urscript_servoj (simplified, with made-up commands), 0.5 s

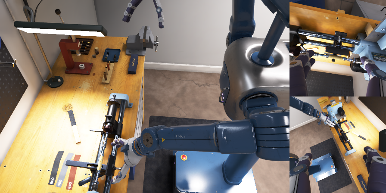R joints 172 0 80 36 -82 20, 526 -89 1392, 15 58 -80, 93 -35 -9, 126, tips 0 -75 146, 12 74 147, -12 74 147. L joints 163 38 119 -89 -21 -26, 587 344 1086, 59 0 -80, -10 99 -8, 117, tips 0 68 146, 12 -66 147, -12 -66 147. Torso joints 767. Camera 452 687 1860, 6 -65 -76, -100 -9 0
right: servoj([2.9999, 0.0020, 1.3946, 0.6292, -1.4366, 0.3521])
right: rq_move(0)
right: set_thumb([0.000, -0.075, 0.146])
right: set_index([0.012, 0.074, 0.147])
right: set_middle([-0.012, 0.074, 0.147])
left: servoj([2.8370, 0.6614, 2.0749, -1.5621, -0.3581, -0.4467])
left: rq_move(18)
left: set_thumb([0.000, 0.068, 0.146])
left: set_index([0.012, -0.066, 0.147])
left: set_middle([-0.012, -0.066, 0.147])
set_torso([0.767])

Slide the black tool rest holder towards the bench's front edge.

right: servoj([2.9953, 0.0027, 1.3904, 0.6287, -1.4373, 0.3523])
left: servoj([2.7538, 0.6187, 2.0321, -1.6223, -0.2922, -0.3696])
left: rq_move(65)
left: set_thumb([0.000, 0.055, 0.146])
left: set_index([0.012, -0.055, 0.147])
left: set_middle([-0.012, -0.055, 0.147])
